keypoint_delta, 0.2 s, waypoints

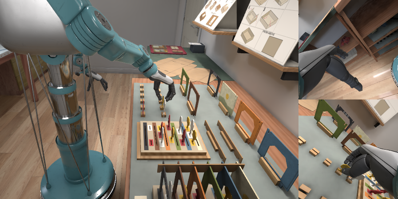R 86 406 749, 6 100 0, 100 -6 5, 14, tips 15 32 124, 21 62 125, 4 61 125. L -327 599 1178, -1 100 0, -98 -1 -21, 96, tips 15 12 123, 21 -106 124, 4 -106 125. Base. Camera 1317, 3 49 87, 100 -5 0

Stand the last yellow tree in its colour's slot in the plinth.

R500500500505499500495500499t500504500i500496500m500497500 L500500500 B500500500
